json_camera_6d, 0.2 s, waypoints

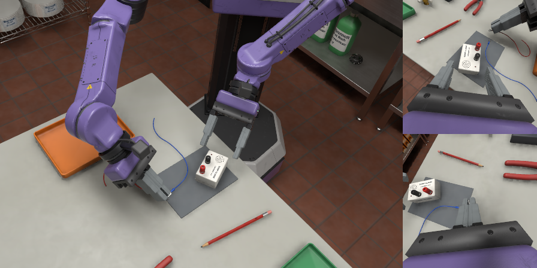R -85 124 814, 58 71 41, -42 69 -59, 3. L 44 30 896, -37 93 1, -91 -36 20, 69. Camera 758, 7 -63 -78
{"right": {"position": [-0.085, 0.124, 0.814], "rotation": [0.702, -0.168, -0.693, -0.420, 0.688, -0.592], "gripper": 0.003}, "left": {"position": [0.044, 0.030, 0.896], "rotation": [-0.192, -0.069, -0.979, -0.909, -0.364, 0.204], "gripper": 0.069}}

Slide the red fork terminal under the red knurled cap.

{"right": {"position": [-0.074, 0.085, 0.846], "rotation": [0.760, -0.351, -0.547, -0.090, 0.776, -0.624], "gripper": 0.000}, "left": {"position": [0.044, 0.031, 0.896], "rotation": [-0.196, -0.065, -0.978, -0.907, -0.368, 0.207], "gripper": 0.069}}
